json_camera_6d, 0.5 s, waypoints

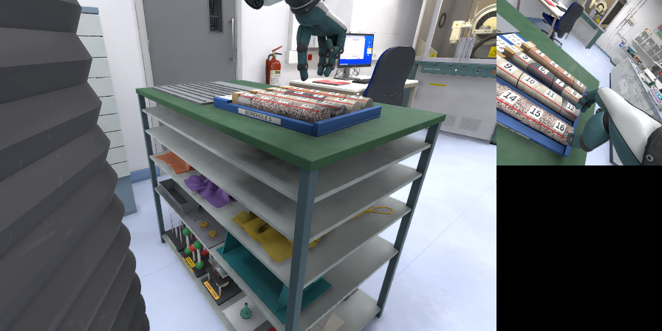R 146 -206 583, 6 89 46, 77 -34 55, 51, tips 15 14 124, 24 79 126, 6 80 125, -10 40 66, -21 40 59. Base. Camera 1060, 1 -91 -41
{"arm": {"position": [0.146, -0.206, 0.583], "rotation": [-0.641, -0.319, 0.698, 0.765, -0.335, 0.549], "gripper": 0.051, "thumb": [0.015, 0.014, 0.124], "index": [0.024, 0.079, 0.126], "middle": [0.006, 0.080, 0.125], "ring": [-0.010, 0.040, 0.066], "little": [-0.021, 0.040, 0.059]}, "base": [0.000, 0.000, 0.000]}

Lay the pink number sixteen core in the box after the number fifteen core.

{"done": true}
